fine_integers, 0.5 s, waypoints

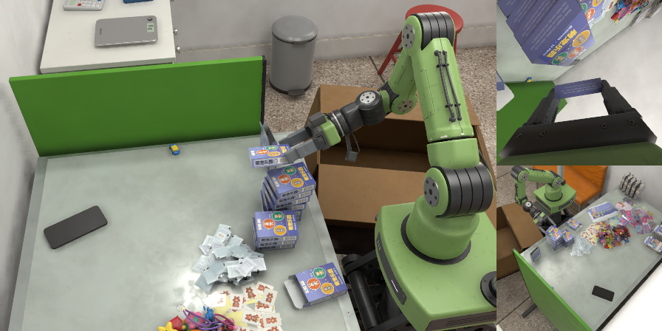R 300 -270 956, 92 13 -38, 5 90 42, 77. Camera 545 588 1836, -12 -68 -73, -99 16 1
29951,-26983,95640,3349,19552,4004,7689

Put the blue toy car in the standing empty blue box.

36949,-30128,96102,11076,17083,7021,7336
